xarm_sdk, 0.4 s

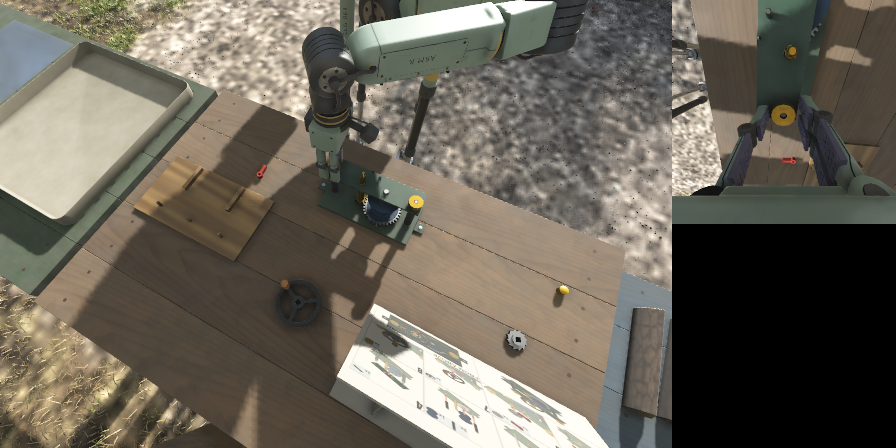R 616 -18 936, 0 0 -100, 100 -8 0, 38. Base. Camera 989 116 1496, -39 -14 -91, -29 96 -2
arm.set_servo_cartesian([616.2, -18.0, 935.9, -179.9, -0.1, 85.5])
arm.set_gripper_position(271)
base.move(0.0, 0.0, 0.0)

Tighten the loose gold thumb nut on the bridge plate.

arm.set_servo_cartesian([616.0, -17.8, 936.0, -179.9, -0.1, 85.6])
arm.set_gripper_position(2)
base.move(-0.1, 0.0, 0.0)
